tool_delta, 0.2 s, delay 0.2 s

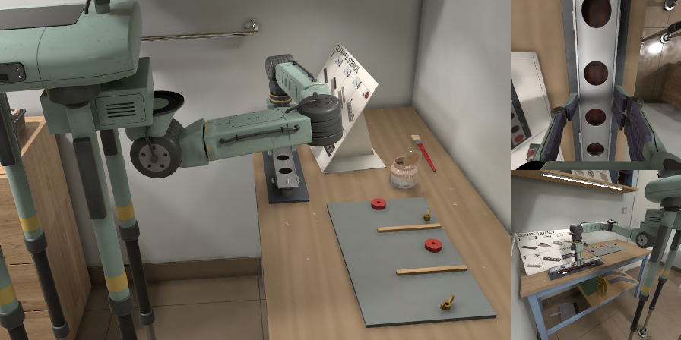R 48 748 1468, 0 100 -1, -100 0 -5, 55. Base. Camera 809, -2 49 87, 100 4 0

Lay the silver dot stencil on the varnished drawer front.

R500500515500500500489
